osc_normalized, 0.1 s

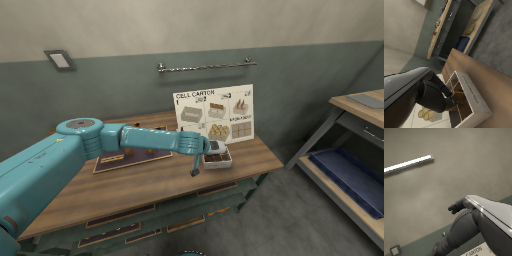R 426 3 592, 34 90 -26, 91 -25 34, 96, tips 15 -12 123, 21 106 124, 4 106 125. L 511 -35 74, 40 4 -91, -35 93 -11, 0, tips 15 -36 125, 17 -49 125, 6 -44 66. Base. Camera 153 12 544, 73 10 -67, 14 -99 0

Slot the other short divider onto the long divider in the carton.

[0.000, 0.000, 0.000, 0.000, 0.000, 0.000, -1.00, 0.000, 0.000, 0.000, 0.000, 0.000, 0.000, 0.000, 0.000, 0.000, -0.002, -0.003, -0.016, -0.001, -0.011, 0.000, 1.00, 0.000, 0.000, 0.000, 0.000, 0.000, 0.000, 0.000, 0.000, 0.000, 0.000, 0.000, 0.000]
